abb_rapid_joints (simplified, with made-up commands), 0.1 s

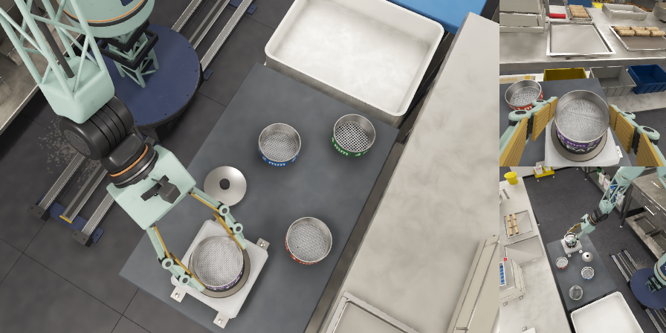R joints 46 46 115 136 32 18, 757 -567 147, 71 -20 -68, -28 -96 0, 100. Torso joints 161. Camera 869 -639 983, -16 30 -94, 87 49 0
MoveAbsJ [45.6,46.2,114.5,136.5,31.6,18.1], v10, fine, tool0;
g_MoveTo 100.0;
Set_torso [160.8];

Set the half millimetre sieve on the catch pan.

MoveAbsJ [45.4,46.2,114.2,135.8,30.6,18.9], v30, fine, tool0;
g_MoveTo 120.3;
